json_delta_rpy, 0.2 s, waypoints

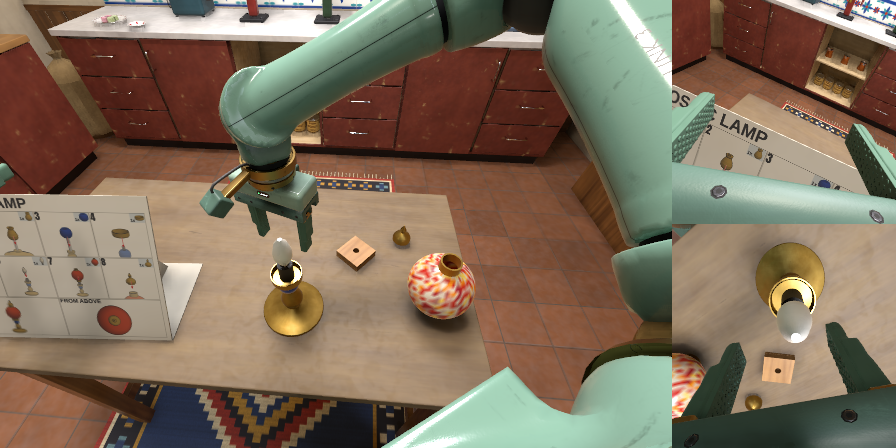R 446 -98 253, 0 -1 -100, 77 63 -1, 68. L 645 296 358, 96 -16 -25, -16 -99 1, 110. Base. Camera 129 -34 618, 61 -30 -73, -44 -90 0

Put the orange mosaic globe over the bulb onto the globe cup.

{"right": {"position": {"x": -34.2, "y": -76.9, "z": 16.0}, "rotation": {"roll": -2.1, "pitch": 4.3, "yaw": 31.6}}, "left": {"position": {"x": -0.1, "y": -0.8, "z": 0.0}}}
